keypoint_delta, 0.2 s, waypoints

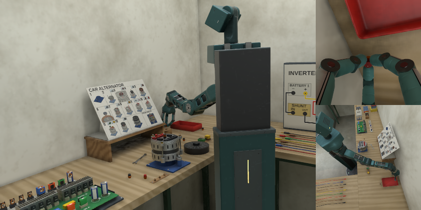R 26 510 2080, -20 96 18, 2 19 -98, 7, tips 0 -12 152, 10 6 152, -11 6 152. Base. Camera 552, -1 18 98, 100 6 0

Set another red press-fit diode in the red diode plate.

R508483476507505486507500501t500510495i488493493m514492492 B500500500
